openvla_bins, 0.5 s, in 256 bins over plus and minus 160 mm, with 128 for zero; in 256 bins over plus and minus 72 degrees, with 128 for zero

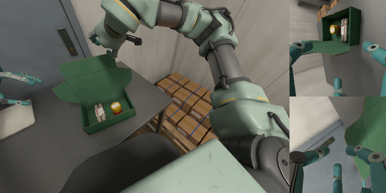R -156 -207 417, -49 -10 86, -52 83 -19, 37, tips 0 -27 147, 23 13 146, -23 13 147. L -448 -31 413, 76 32 56, -36 93 -4, 104, tips 0 60 147, 52 -30 147, -52 -30 147. Base. Camera 529, 0 -67 -75

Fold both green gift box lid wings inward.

87 134 148 132 126 130 65 128 128 128 128 128 128 128 128 128 128 128 128 128 128 128 186 128 128 128 128 128 128 128 128 128 128 128 128
